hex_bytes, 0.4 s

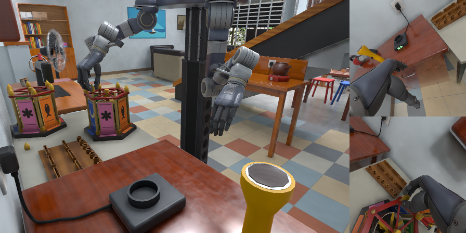R -331 209 840, 0 100 0, -60 0 -80, 13, tips 15 33 125, 24 60 125, 7 62 125, -10 42 60, -22 40 54. L 159 288 655, 0 100 0, 60 0 80, 96, tips 15 12 123, 21 -106 124, 4 -106 125, -13 -107 122, -28 -104 102. Base. Camera 1181, 0 37 93, 100 -1 0

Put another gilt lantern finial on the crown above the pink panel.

7FA7FF882800800800FFF800800800800800800800800800800800800800800800800800800800800800000800800800800800800800800800800800800800800800800800800
